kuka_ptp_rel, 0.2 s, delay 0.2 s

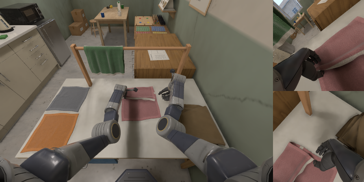R joints -14 51 44 49 -25 -77 71, 653 -196 892, 20 64 -74, 17 -76 -62, 25, tips 15 27 124, 21 67 126, 4 67 125, -13 68 122, -27 69 109. L joints -21 50 32 29 -33 -37 14, 698 96 825, 3 0 -100, -100 -6 -3, 31, tips 15 -23 124, 21 -70 125, 4 -69 125, -12 -69 122, -28 -71 109. Torso joints 676. Base. Head 0 48. Camera 114 -1 1535, 67 0 -75, 0 -100 0

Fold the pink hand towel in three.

R: GRIP(25.5)
L: PTP_REL {A1 0.58, A2 0.65, A3 -0.21, A4 -1.31, A5 -0.40, A6 0.49, A7 0.35}
L: GRIP(14.0)
L: SET_thumb({thumb_x 1.0, thumb_y -15.0, thumb_z -3.9})
L: SET_index({index_x -1.0, index_y 7.6, index_z -1.5})
L: SET_middle({middle_x -0.1, middle_y 3.0, middle_z -0.5})
L: SET_ring({ring_x 0.8, ring_y 4.9, ring_z 0.0})
L: SET_little({little_x 0.0, little_y 4.8, little_z 1.0})
